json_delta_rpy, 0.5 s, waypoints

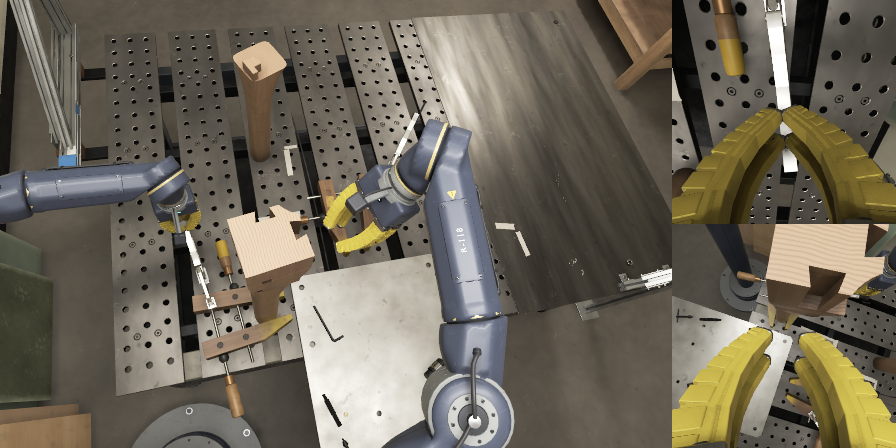R 642 -148 487, -39 37 -84, 67 74 2, 25. L 650 232 127, 0 0 -100, -70 71 0, 0. Camera 343 -154 1198, 41 3 -91, 37 -92 14

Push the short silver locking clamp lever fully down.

{"right": {"position": {"x": 15.0, "y": 20.3, "z": -6.9}, "rotation": {"roll": 0.9, "pitch": 2.4, "yaw": -3.7}, "grip": 0.21}, "left": {"position": {"x": 6.2, "y": 7.1, "z": -37.4}, "rotation": {"roll": 0.0, "pitch": -0.2, "yaw": 0.0}}}
